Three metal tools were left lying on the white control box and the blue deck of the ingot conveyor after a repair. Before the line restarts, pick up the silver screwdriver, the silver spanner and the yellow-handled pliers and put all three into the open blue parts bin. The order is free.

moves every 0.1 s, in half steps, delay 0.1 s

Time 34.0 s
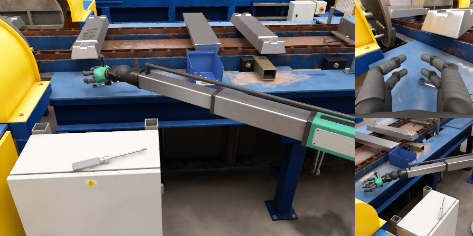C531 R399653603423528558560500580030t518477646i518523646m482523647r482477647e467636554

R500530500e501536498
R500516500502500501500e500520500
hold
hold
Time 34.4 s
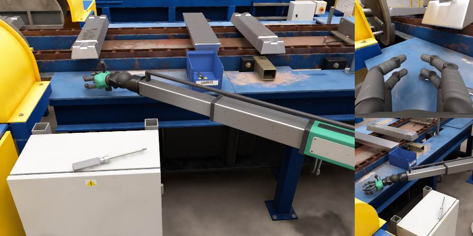C531 R399657603423526558560500580030t518477646i518523646m482523647r482477647e467641554

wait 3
R500502500
hold
R500504500
R500506500
R500506500
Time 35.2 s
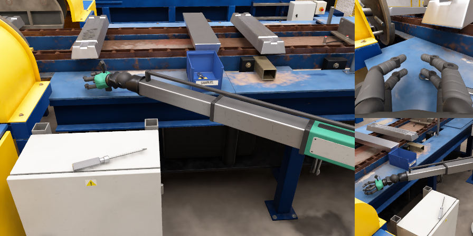C531 R399658603423526558560500580030t518477646i518523646m482523647r482477647e467642554

R500506500
R500508500
R500510500
R500510500
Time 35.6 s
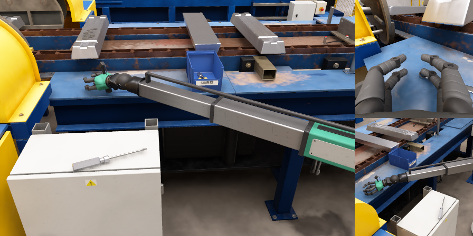C531 R399660603423526558560500580030t518477646i518523646m482523647r482477647e467644554

R500510500
R500508500
R500510500e500508500
R499512502e500512500
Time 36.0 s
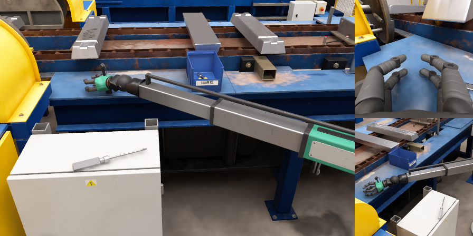C531 R399661603423526558560500580030t518477646i518523646m482523647r482477647e467645554

R500502500e500500500
hold
hold
hold
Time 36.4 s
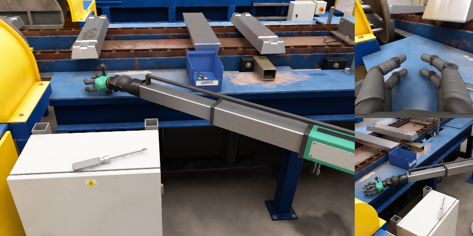C531 R399661603423526558560499580030t518477646i518523646m482523647r482477647e467645554

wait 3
R504502501
R515502501
R528502499500502500500
R541502497
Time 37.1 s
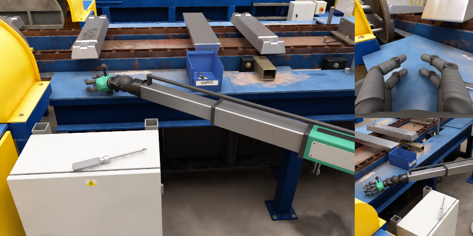C531 R402661603423526559561499579030t518477646i518523646m482522646r482477647e470645554

R550502496498504499500
R559502495
R563502494498504499500m500502501
R565502495500504500500
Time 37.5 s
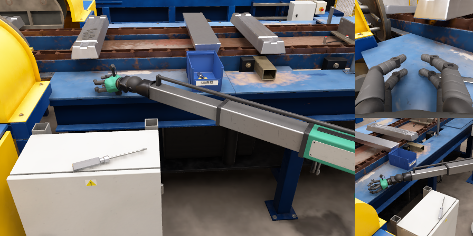C531 R414661602425526561563499578030t518477646i518523646m482522646r482477647e481645551

R563502496500504500500
R563502496498504499500m500502500
R565504497498504499500
R565502495498504499500
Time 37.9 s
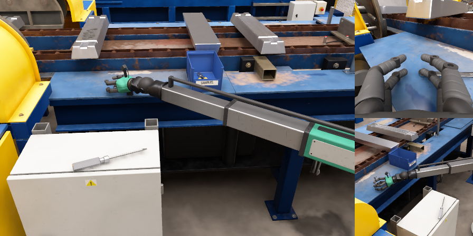C531 R428661601426526562564499576030t518477646i518523646m482522646r482477647e494645549

R563502494498504499500
R563502494500506500500
R565502497m500503501
R565502497498504499500
